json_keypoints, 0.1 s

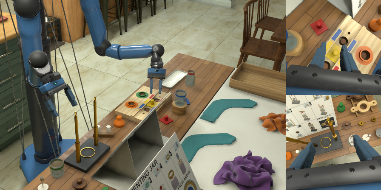R 404 -395 275, 60 -9 -80, -13 -99 0, 94. L 544 170 113, 29 -56 -78, -89 -46 0, 36. Base. Camera 1252 -1352 1133, -39 75 -53, 88 48 4
{"right": {"points": [332.2, -384.7, 370.9, 411.7, -338.5, 275.0, 396.4, -451.4, 275.5]}, "left": {"points": [509.4, 236.9, 206.8, 519.4, 157.3, 113.3, 568.9, 182.9, 113.4]}, "base": [0.0, 0.0, 0.000]}

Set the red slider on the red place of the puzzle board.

{"right": {"points": [332.2, -384.8, 370.9, 411.6, -338.5, 275.0, 396.3, -451.4, 275.6]}, "left": {"points": [511.1, 221.5, 208.5, 531.7, 143.7, 115.0, 578.5, 177.2, 115.1]}, "base": [0.1, 0.0, 0.000]}
